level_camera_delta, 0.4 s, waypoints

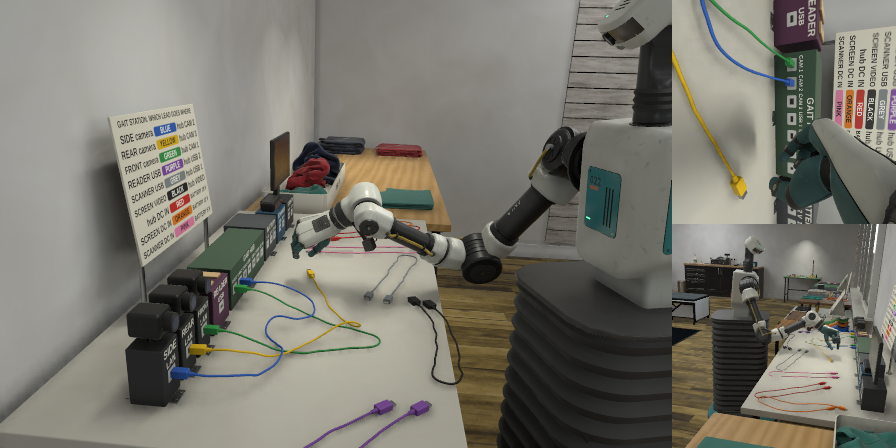R -68 451 1247, -28 74 60, -90 2 -44, 12, tips 15 28 124, 15 66 125, 7 43 74, -10 41 66, -21 39 60. Base. Camera 1325, 1 28 96, 100 -2 0

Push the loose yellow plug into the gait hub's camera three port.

R517533517500524502501t500500500i500500500m500500500r500500500l500500500 B500500500
